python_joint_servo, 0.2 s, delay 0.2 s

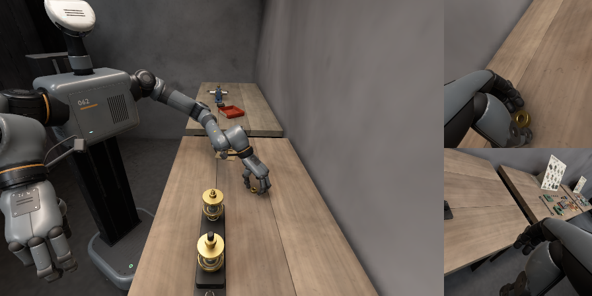R joints 85 104 -78 113 -103 68 -121, 531 -346 200, 0 0 -100, 90 -43 0, 62, tips 17 7 124, 27 86 125, 6 86 125, -13 40 67. L joints 40 45 -43 92 34 -64 44, 686 198 17, 2 0 -100, -100 5 -2, 35, tips 17 -21 123, 26 -72 124, 6 -73 124, -13 -40 66. Torso joints 636. Base. Camera 890 -379 564, -45 72 -52, 84 54 2
right.servo_j([1.477, 1.813, -1.355, 1.965, -1.801, 1.180, -2.116])
right.gripper.move(0.062)
right.move_thumb(0.017, 0.007, 0.124)
right.move_index(0.027, 0.086, 0.125)
right.move_middle(0.006, 0.086, 0.125)
right.move_ring(-0.013, 0.040, 0.067)
left.servo_j([0.703, 0.782, -0.754, 1.607, 0.586, -1.121, 0.774])
left.gripper.move(0.035)
left.move_thumb(0.017, -0.021, 0.123)
left.move_index(0.026, -0.072, 0.124)
left.move_middle(0.006, -0.073, 0.124)
left.move_ring(-0.013, -0.040, 0.066)
torso.move(0.636)
base.move(0.000, 0.000, 0.000)

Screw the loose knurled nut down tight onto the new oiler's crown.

right.servo_j([1.477, 1.812, -1.355, 1.964, -1.801, 1.180, -2.116])
right.gripper.move(0.063)
right.move_ring(-0.013, 0.040, 0.066)
left.servo_j([0.702, 0.782, -0.755, 1.608, 0.585, -1.121, 0.775])
left.gripper.move(0.025)
left.move_thumb(0.017, -0.027, 0.123)
left.move_index(0.026, -0.067, 0.124)
left.move_middle(0.006, -0.067, 0.124)
